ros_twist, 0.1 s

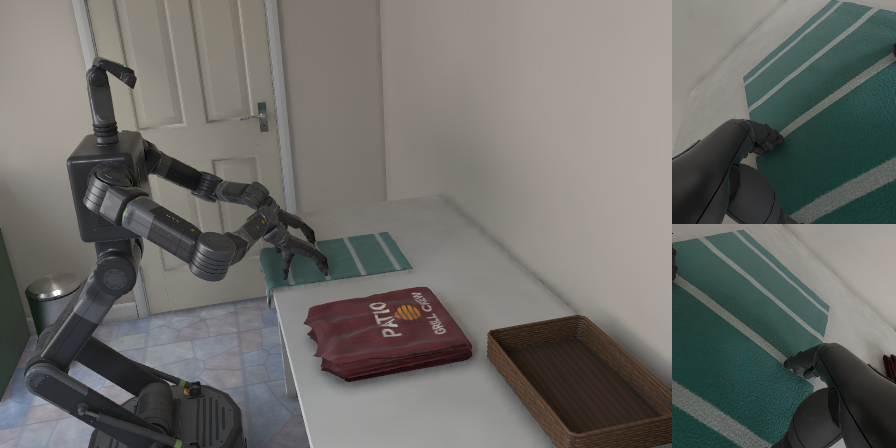R 515 -108 816, 3 1 -100, 100 3 3, 96, tips 15 -13 122, 21 104 125, 4 107 125, -12 107 121, -28 105 102. L 511 92 816, 3 0 -100, -100 -2 -3, 96, tips 16 7 123, 21 -106 124, 4 -106 125, -12 -107 122, -28 -104 102. Base. Camera 348 -1819 1667, 15 91 -38, 98 -18 -7

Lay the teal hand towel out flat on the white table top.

right_twist: {linear: {x: 0.000, y: 0.000, z: 0.000}, angular: {x: 0.00, y: 0.00, z: 0.00}}
right_gripper: {position: 0.096}
right_thumb: {thumb_x: 0.000, thumb_y: 0.000, thumb_z: 0.000}
right_index: {index_x: 0.000, index_y: 0.000, index_z: 0.000}
right_middle: {middle_x: 0.000, middle_y: 0.000, middle_z: 0.000}
right_ring: {ring_x: 0.000, ring_y: 0.000, ring_z: 0.000}
right_little: {little_x: 0.000, little_y: 0.000, little_z: 0.000}
left_twist: {linear: {x: 0.000, y: 0.000, z: 0.000}, angular: {x: 0.00, y: 0.00, z: 0.00}}
left_gripper: {position: 0.096}
left_thumb: {thumb_x: 0.000, thumb_y: 0.000, thumb_z: 0.000}
left_index: {index_x: 0.000, index_y: 0.000, index_z: 0.000}
left_middle: {middle_x: 0.000, middle_y: 0.000, middle_z: 0.000}
left_ring: {ring_x: 0.000, ring_y: 0.000, ring_z: 0.000}
left_little: {little_x: 0.000, little_y: 0.000, little_z: 0.000}
cmd_vel: {linear: {x: 0.000, y: 0.000}, angular: {z: 0.00}}
